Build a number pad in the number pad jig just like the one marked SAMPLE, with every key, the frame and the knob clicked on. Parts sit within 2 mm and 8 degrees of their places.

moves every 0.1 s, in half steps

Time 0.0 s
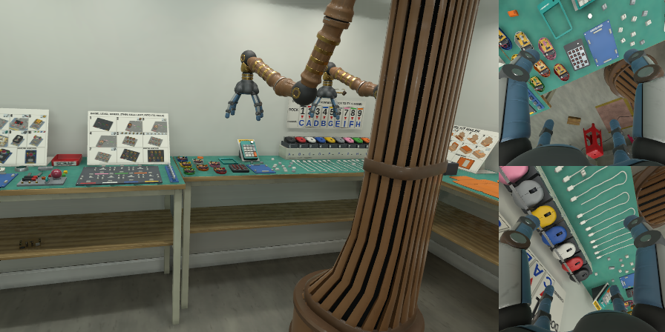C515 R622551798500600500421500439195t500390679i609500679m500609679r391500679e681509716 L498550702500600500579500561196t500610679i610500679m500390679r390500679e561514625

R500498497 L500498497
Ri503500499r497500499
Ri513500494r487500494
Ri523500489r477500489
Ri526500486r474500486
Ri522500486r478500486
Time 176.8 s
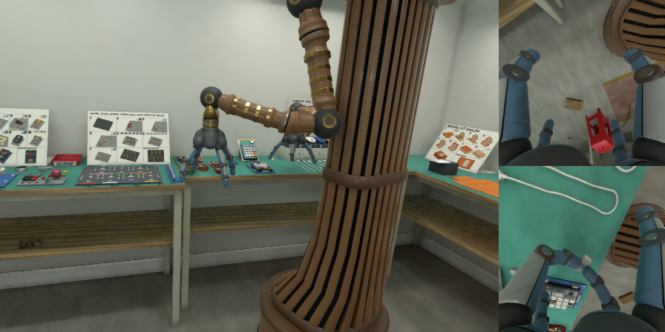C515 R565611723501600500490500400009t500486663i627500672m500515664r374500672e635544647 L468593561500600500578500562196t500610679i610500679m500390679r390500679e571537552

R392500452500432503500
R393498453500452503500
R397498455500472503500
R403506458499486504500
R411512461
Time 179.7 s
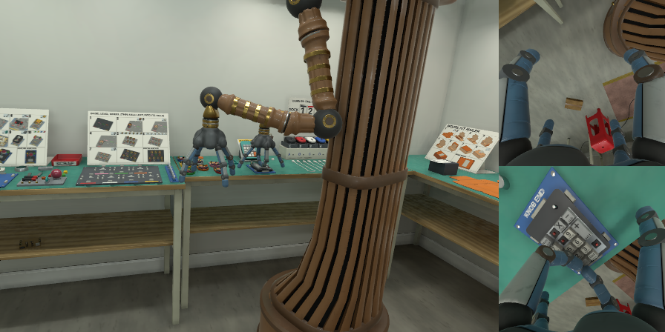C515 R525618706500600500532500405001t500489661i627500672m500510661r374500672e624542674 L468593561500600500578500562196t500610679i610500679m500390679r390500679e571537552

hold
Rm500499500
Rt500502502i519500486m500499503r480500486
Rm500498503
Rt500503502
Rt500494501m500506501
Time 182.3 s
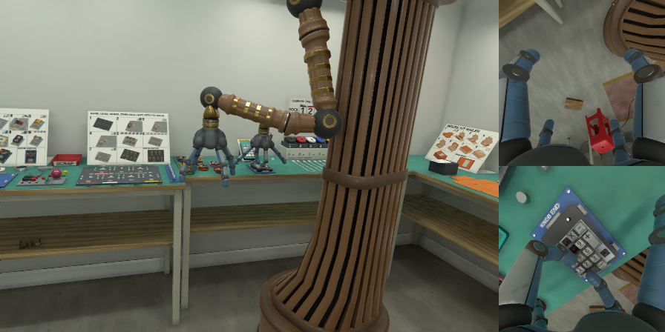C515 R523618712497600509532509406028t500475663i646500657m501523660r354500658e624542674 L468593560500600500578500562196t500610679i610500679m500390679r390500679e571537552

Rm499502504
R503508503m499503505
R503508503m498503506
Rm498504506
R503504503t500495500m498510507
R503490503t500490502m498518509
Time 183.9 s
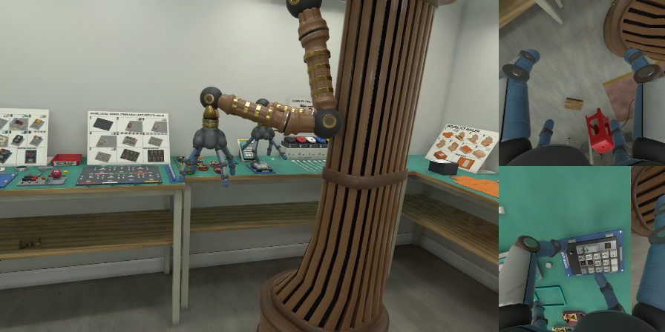C515 R528607725511599512433517428085t500449679i646500657m500553679r354500658e618540681 L468593561500600500578500562196t500610679i610500679m500390679r390500679e571537552

R511494534504588496500m500499500
R512496536501576496500
R515498541500560497500
R523498561501538499500
R530500580501518499500
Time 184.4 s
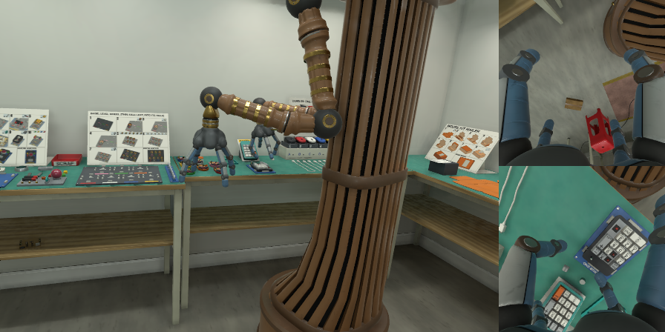C515 R532607737520598504404521483084t500449679i646500657m500552679r354500658e612536689 L468593561500600500578500562196t500610679i610500679m500390679r390500679e571537552

R533504591
R531510587
R525516565
R518516541
R510508519501500501500
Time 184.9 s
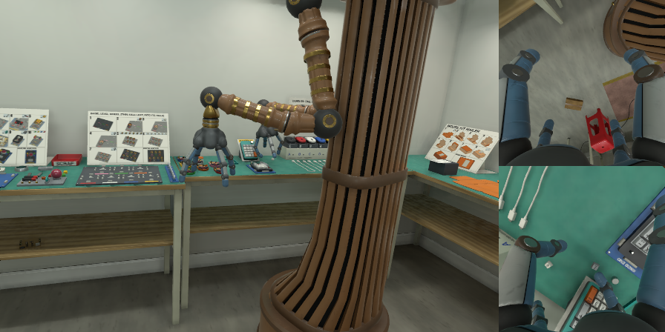C515 R539610757521598503403521486084t500449679i646500657m500552679r354500658e611533697 L468593561500600500578500562196t500610679i610500679m500390679r390500679e571537552

hold
R501498499
hold
hold
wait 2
R501512499
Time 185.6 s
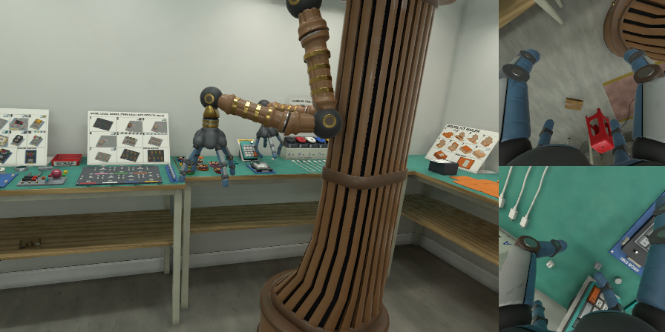C515 R539611758520598504403521486084t500449679i646500657m500552679r354500658e611533698 L468593561500600500578500562196t500610679i610500679m500390679r390500679e571537552

R501526499497500500500
R501526499
R503518500
R503512500
R503508500
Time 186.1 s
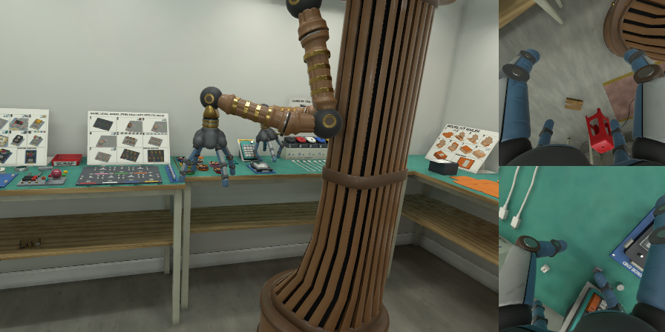C515 R539617758521598502403521486084t500449679i646500657m500552679r354500658e610533698 L468593561500600500578500562196t500610679i610500679m500390679r390500679e571537552

R510504502
R518504504
R524504507
R527502510
R530502510
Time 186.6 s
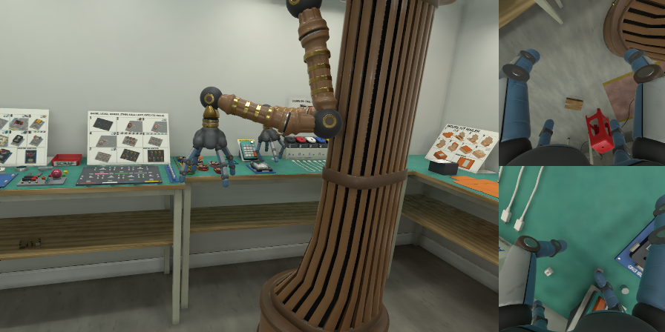C515 R543617759520598503403520485083t500449679i646500657m500551678r354500658e613534697 L468593561500600500578500562196t500610679i610500679m500390679r390500679e571537552

R530502510m499501501
R525502509
R520502506
R514498503m499501501
R508494500
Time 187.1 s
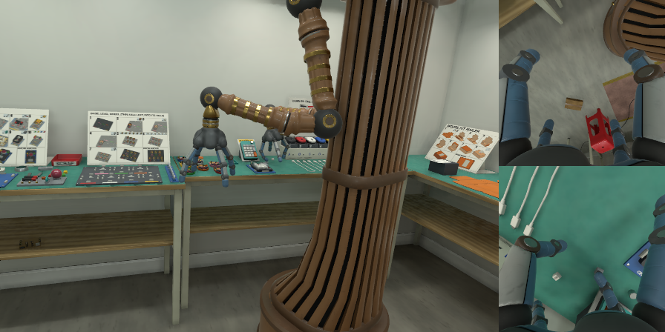C515 R548617761520598502403520485084t500449679i646500657m500552679r354500658e616535696 L468593561500600500578500562196t500610679i610500679m500390679r390500679e571537552

R503482500
R499472499501500499500
R499480499
Rm501499499
hold
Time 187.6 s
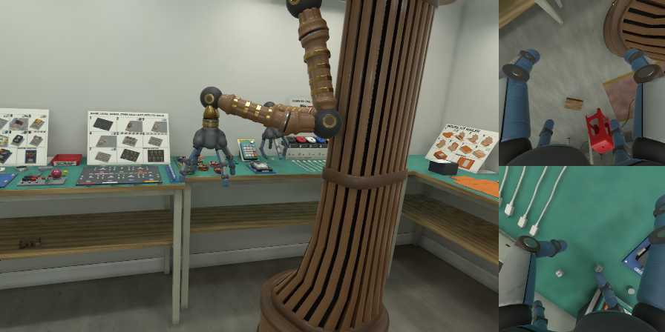C515 R548613761521598503403521486084t500449679i646500657m500552679r354500658e616535696 L468593561500600500578500562196t500610679i610500679m500390679r390500679e571537552

hold
R510494482500510503500t500505500m500494500
R515488463499524504500t500511493m500489493
R513492456498544507500t500512491m500489492
R503496463501560510500t500510489m500490489
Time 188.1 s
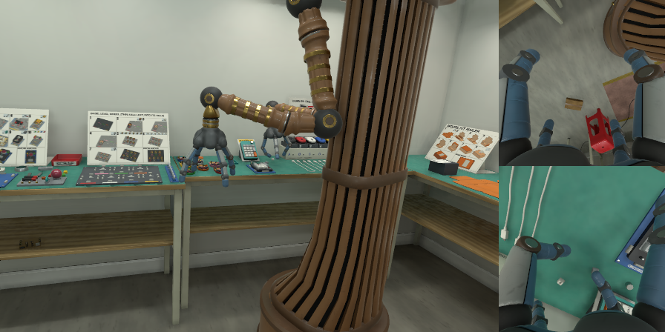C515 R549611754516599498402516511061t500460672i646500657m500540672r354500658e618537690 L468593561500600500578500562196t500610679i610500679m500390679r390500679e571537552

R486500486503572511500t500511490m500489490
R469502511504580513500t500511493m500488492
R462502524507582513500m500489496
R464506526507578513500
R470514524507568510500t500502499m500496499e493494513
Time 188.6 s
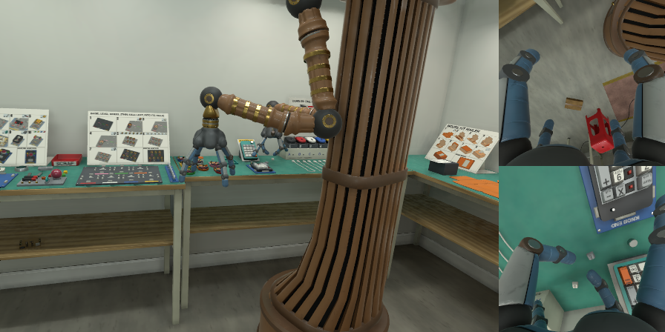C515 R540613758503600497435504576035t500472663i646500657m500526663r354500658e616537690 L468593561500600500578500562196t500610679i610500679m500390679r390500679e571537552

R477526517507554507500t500502500
R489534508507530504500t500497502m500497499
R497534503503512503500t500498499i496500504m500489494r502500502
R501520501t500497499i501500500m500499500r500500499
Rt500504499m500502501
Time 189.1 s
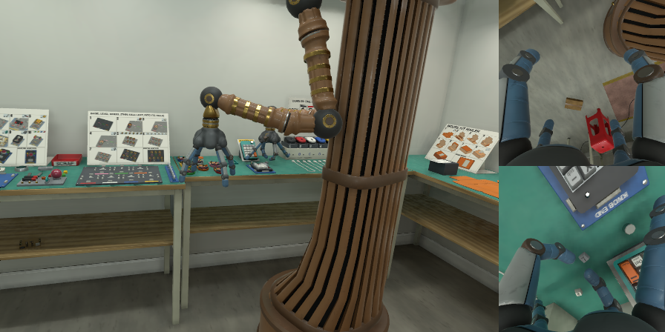C515 R537620760500600499452501588030t500471662i645500658m500520660r356500660e615536692 L468593561500600500578500562196t500610679i610500679m500390679r390500679e571537552

Rt500507497i499500501m500497498r501500500
Rt500502500i500500499m500503501r497500497
Rt500501500i501500499m500502501r497500497
Rt500499502r494500495
Rr494500495
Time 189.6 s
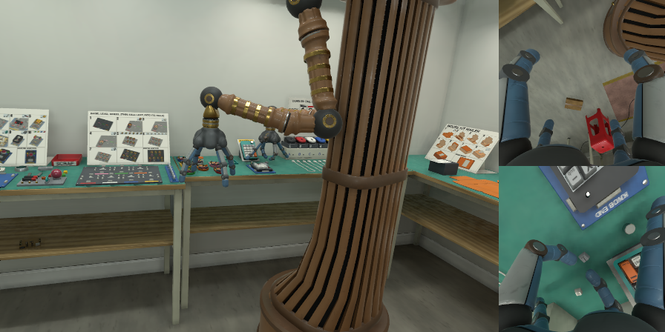C515 R537620760500600499452501588030t500475663i643500660m500524662r359500662e615536692 L468593561500600500578500562196t500610679i610500679m500390679r390500679e571537552

Ri504500497m500501501r497500497
Rr497500497
Ri502500498
R501500499i501500499
R497508497
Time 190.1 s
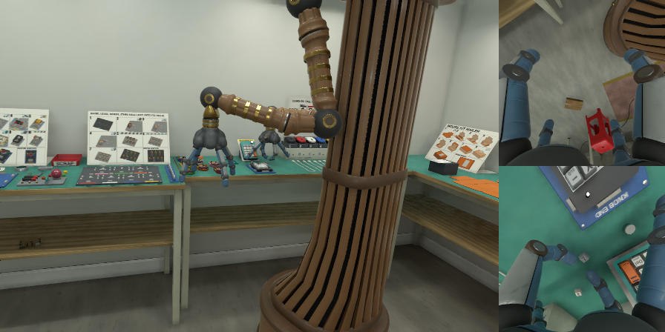C515 R537621760500600499452501588030t500475663i646500657m500524663r354500658e615536692 L468593561500600500578500562196t500610679i610500679m500390679r390500679e571537552

R493514496503500500500
R494514497
R500510497
R503508500
R503508500
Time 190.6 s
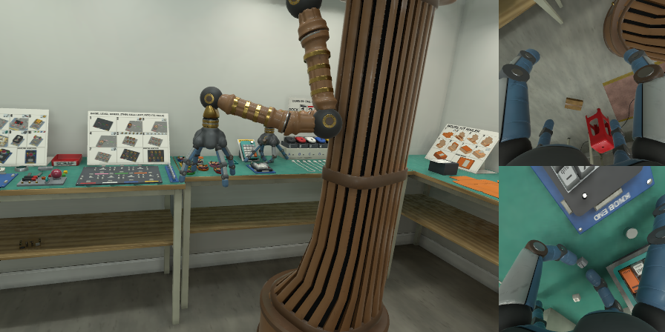C515 R536624759500600501452500588030t500475663i646500657m500524663r354500658e614536692 L468593561500600500578500562196t500610679i610500679m500390679r390500679e571537552

hold
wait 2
Rt500505500m500495500
hold
Rt500505500m500495500
Rt500505500m500495500
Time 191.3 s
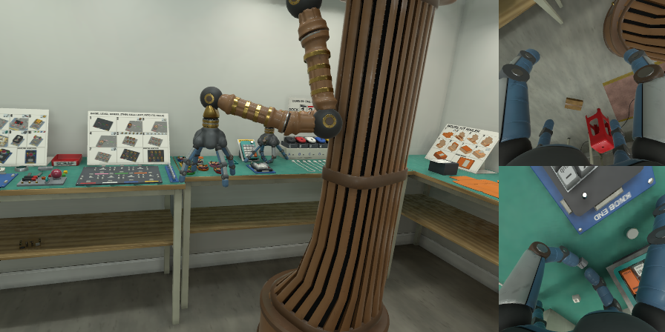C515 R536625759500600501452500588021t500480663i646500657m500520663r354500658e614536692 L468593561500600500578500562196t500610679i610500679m500390679r390500679e571537552

Rt500505500m500495500
Rt500505500m500495500
Rt500505500m500494500
Rt500505500m500495500
Rt500501499m500499499
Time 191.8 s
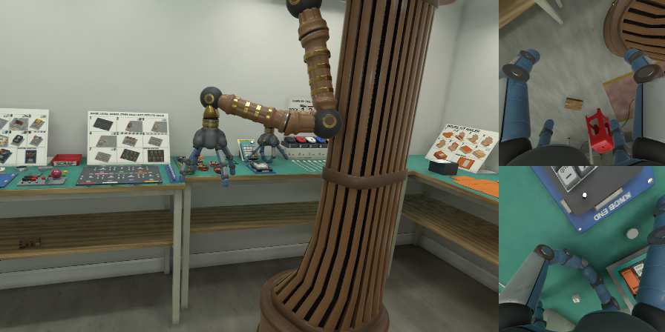C515 R536625759500600501452500588009t500486664i646500657m500515664r354500658e614536692 L468593561500600500578500562196t500610679i610500679m500390679r390500679e571537552

Rt500502497i497500503m500496496r502500502
Rt500503496i493500506m500495495r508500506
Ri493500506
Rt500504498i493500506m500495497r508500506
Ri492500506r507500505
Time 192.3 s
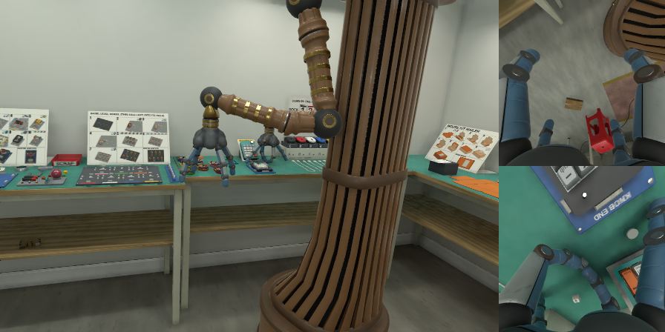C515 R536625759500600501452500588009t500485663i640500662m500514663r362500663e614536692 L468593561500600500578500562196t500610679i610500679m500390679r390500679e571537552

hold
Ri497500502r507500505
Ri497500502r506500504
Ri496500502r506500504
hold
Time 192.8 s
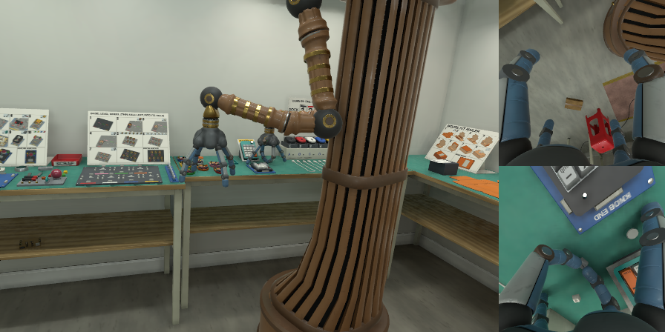C515 R536625759500600501452500588009t500486663i632500668m500515664r371500670e614536692 L468593561500600500578500562196t500610679i610500679m500390679r390500679e571537552

R501494499i496500502
R503486500499500501500i496500502
R500472492
R493456479500502500500
R484454457500506500500
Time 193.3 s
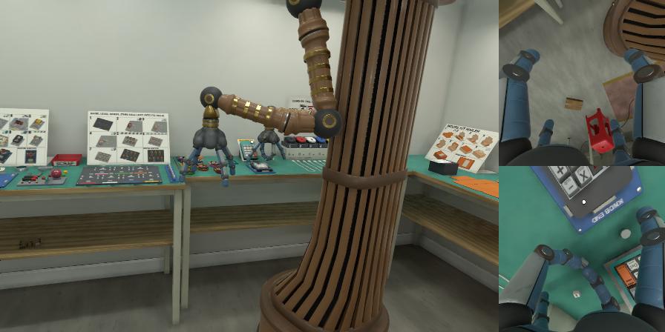C515 R535619757500600500453500588009t500486663i627500671m500515664r373500671e615537691 L468593561500600500578500562196t500610679i610500679m500390679r390500679e571537552

R474460433500512500500
R467474415499516499500
R464488409499518499500
R467500412499516499500
R470504423499512501500
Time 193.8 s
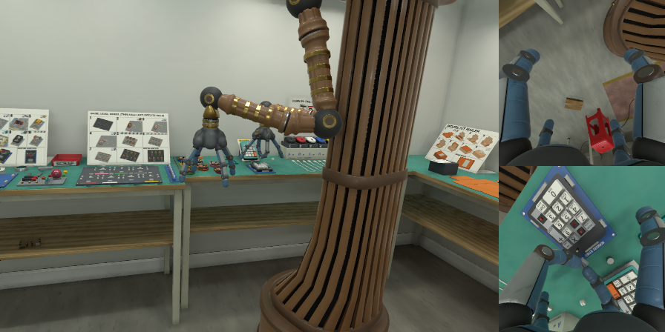C515 R526613738500600500465500594009t500486663i627500671m500515664r373500671e615539682 L468593561500600500578500562196t500610679i610500679m500390679r390500679e571537552

R478508437499506501500
R484512455
R490510473
hold
hold
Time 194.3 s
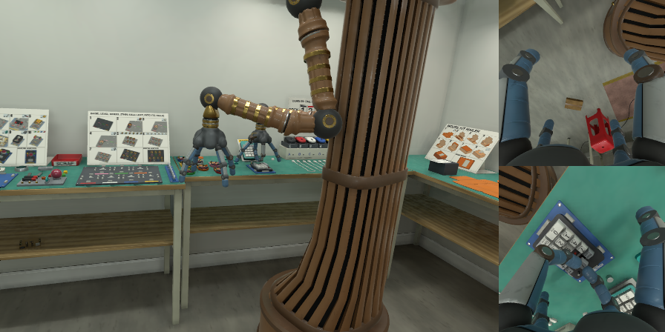C515 R521615725500600500468500595009t500486663i627500671m500515664r373500671e615540679 L468593561500600500578500562196t500610679i610500679m500390679r390500679e571537552

R503498500
hold
hold
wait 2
R504504499500502500500
R504508499
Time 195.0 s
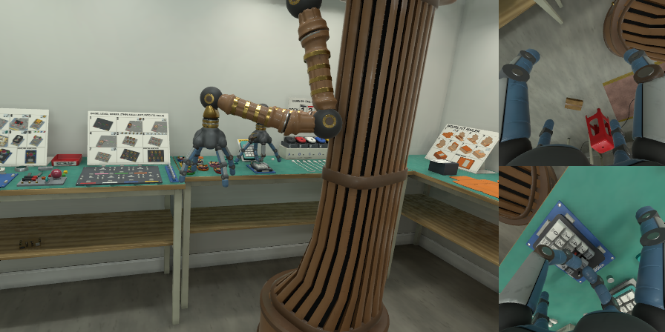C515 R521616724500600500469500595009t500486663i627500671m500515664r373500671e615540679 L468593561500600500578500562196t500610679i610500679m500390679r390500679e571537552

R504510499
R501508499
R501506499
R501504501
R503502500
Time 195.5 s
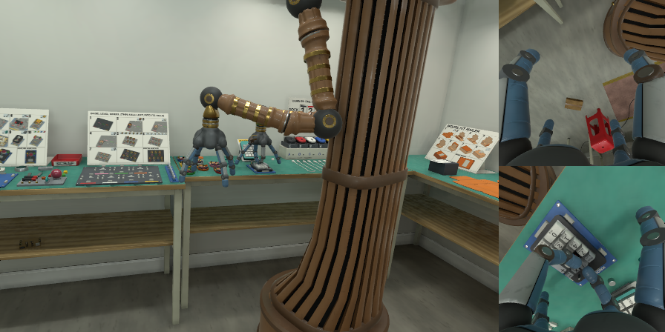C515 R521618724500600500469500595009t500486663i627500671m500515664r373500671e615540679 L468593561500600500578500562196t500610679i610500679m500390679r390500679e571537552

hold
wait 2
Rt500502499m500497498
Rt500501500m500499500
R503496500501502499500t500499500m500501500
R501494499t500498500m500502500
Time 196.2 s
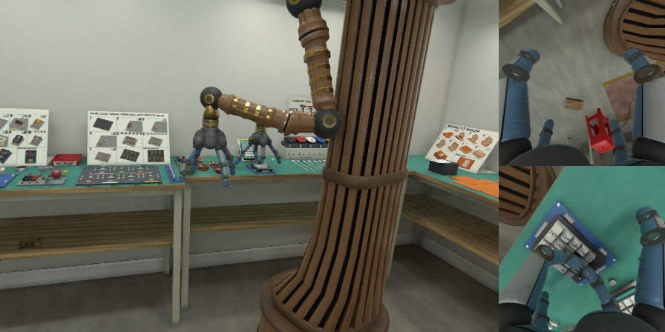C515 R521618724501600500470500595010t500486664i627500671m500515664r373500671e615540679 L468593561500600500578500562196t500610679i610500679m500390679r390500679e571537552

R504490493497500500500t500496500i501500499m500503500r499500499
R507486485493498498500t500492500i510500494m500508500r490500494
R510488476489500497500t500491499i513500492m500509499r486500491
R512492472487500496500i512500492r486500490
R509500480492500497500i510500492r491500492
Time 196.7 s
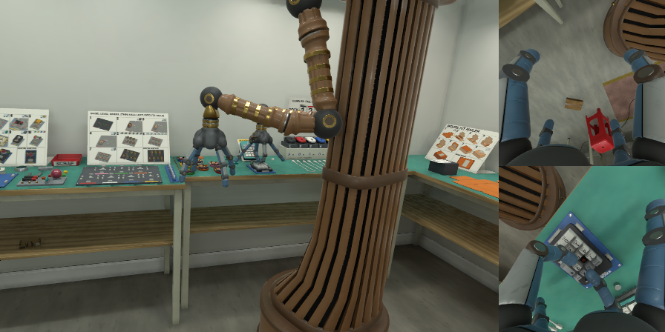C515 R523615719503600493470507595028t500476663i638500664m500523663r360500663e615540679 L468593561500600500578500562196t500610679i610500679m500390679r390500679e571537552

R504504493i507500494r495500495
R503508500i506500495
R501510501r492500493
R501510501
R503508500r495500496
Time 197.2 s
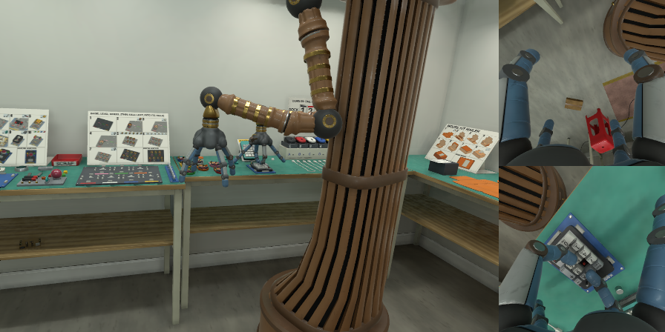C515 R523618719503600492470509595029t500475663i646500657m500524661r354500658e614539679 L468593561500600500578500562196t500610679i610500679m500390679r390500679e571537552

R504510499r498500498
R504510499m500501502
Rm500502503
R504508496m500504505
hold
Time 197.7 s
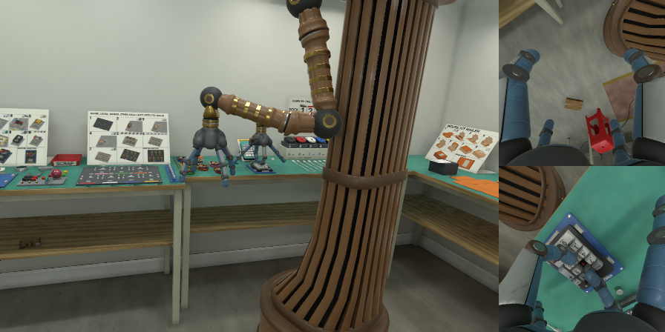C515 R523619719503600492470508595027t500475663i646500657m500522659r354500657e614539679 L468593561500600500578500562196t500610679i610500679m500390679r390500679e571537552

Rm500505506
Rm500506506
R504504496t500497500m500510506
R506492497t500491501m500517507
R507476502497500500500t500489506m500526514
R512458519t500483515m500533519
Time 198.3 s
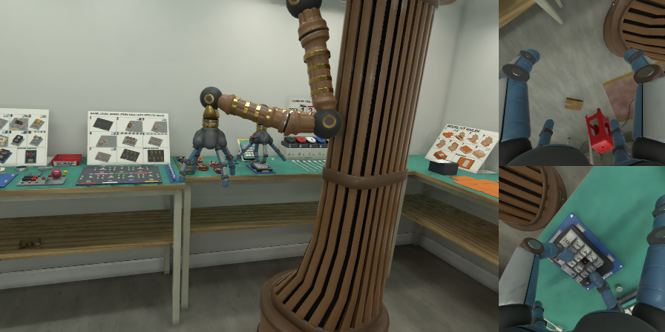C515 R523616719503600492470509595049t500468664i646500657m500536668r354500657e615540679 L468593561500600500578500562196t500610679i610500679m500390679r390500679e571537552

R524448538497498500500t500482514m500521513
R540454564494496497500t500481509m500512505
R551464587493496496500t500481503m500507499
R557480598492496497500t500482500m500511498
R558494600490494496500t500482500m500515499
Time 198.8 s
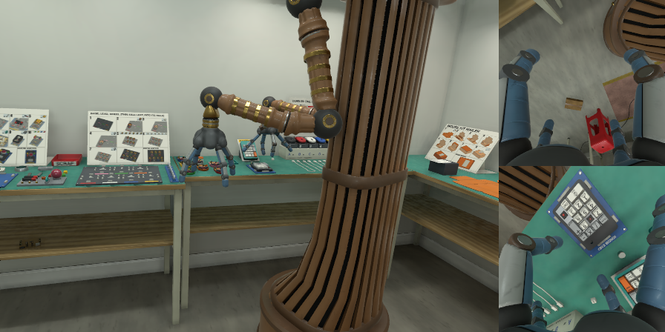C515 R536606740504599486466515593108t500436679i646500657m500563679r354500657e615538685 L468593561500600500578500562196t500610679i610500679m500390679r390500679e571537552

R560500601490494496500t500486500m500514500
R560502598493494496500m500509500
R555506591494496497500
R547510580497498497500t500499500
R537516561e501482544
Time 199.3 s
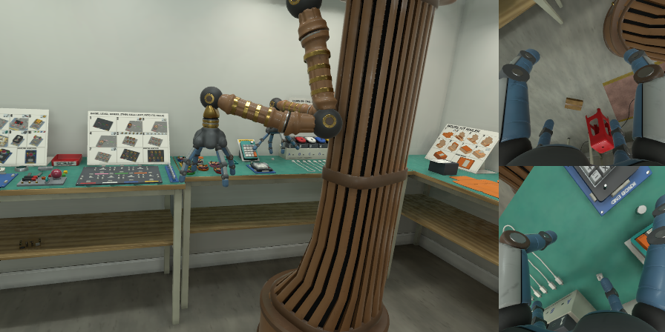C515 R551608765508597479463522590130t500425679i646500657m500575679r354500657e613533700 L468593561500600500578500562196t500610679i610500679m500390679r390500679e571537552

R525518540501500499500e504488530
R515512519
hold
hold
hold
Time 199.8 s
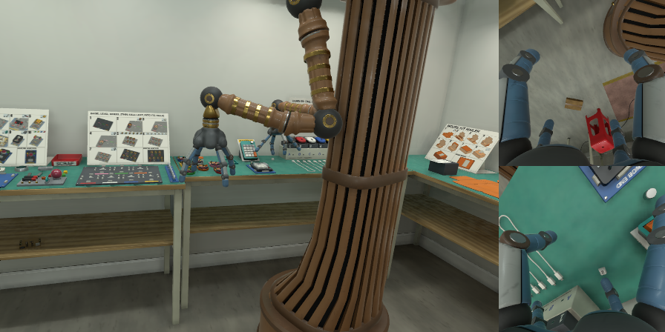C515 R553610769508598479463522590130t500425679i646500657m500575679r354500657e614531704 L468593561500600500578500562196t500610679i610500679m500390679r390500679e571537552

hold
hold
hold
R501508499501498501500
R503520497
R503522497501500501500
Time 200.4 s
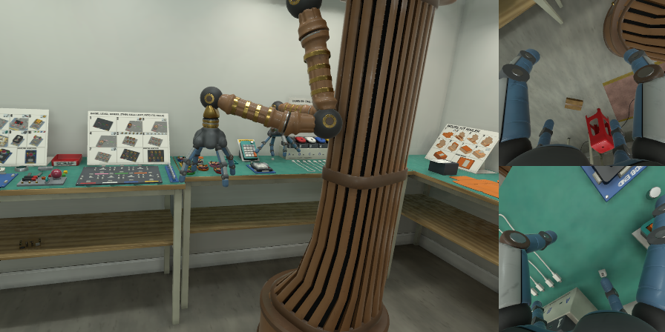C515 R553613769508598480462521590130t500425679i646500657m500575679r354500657e614532703 L468593561500600500578500562196t500610679i610500679m500390679r390500679e571537552

R501518499
R503512500
R503508500
R507504493
R513504485
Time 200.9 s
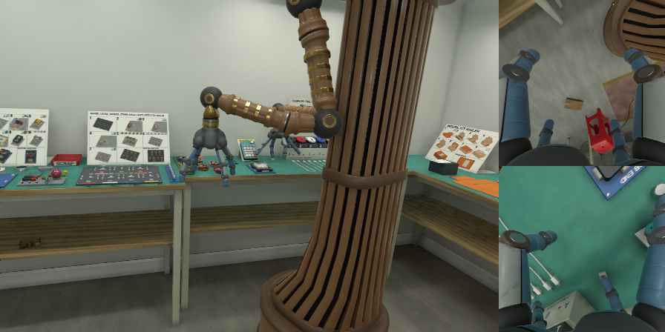C515 R554616768507598481462520590130t500425679i646500657m500575678r354500657e615532703 L468593561500600500578500562196t500610679i610500679m500390679r390500679e571537552

R517504480
R519502476
R520502475
R522502473
R523502469m500499501
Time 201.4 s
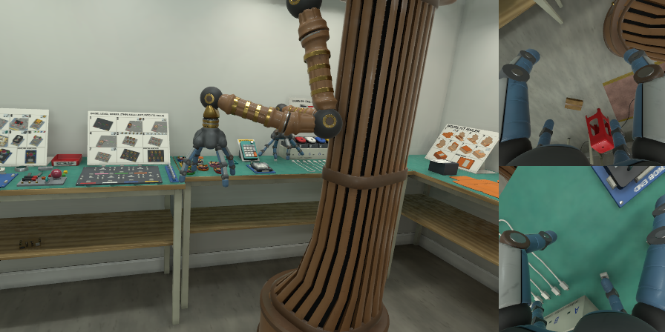C515 R558616762507598482462520590131t500425679i646500657m500576678r354500657e619536696 L468593561500600500578500562196t500610679i610500679m500390679r390500679e571537552

R524502468
R526502469m500498501
R526504469
R526504469
R526504469
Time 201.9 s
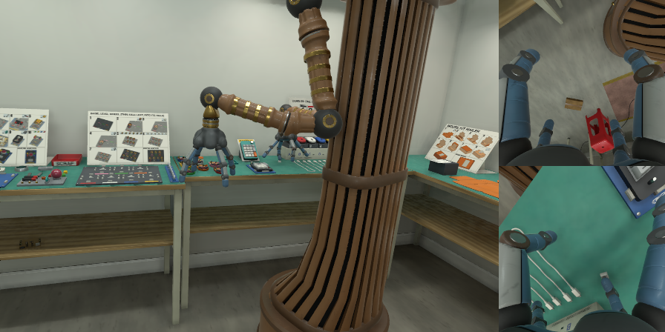C515 R564616754507598482462519590131t500425679i646500657m500576679r354500657e624540687 L468593561500600500578500562196t500610679i610500679m500390679r390500679e571537552

R523504469m499497500
R523504469
R523502472
R520502475
R517502480
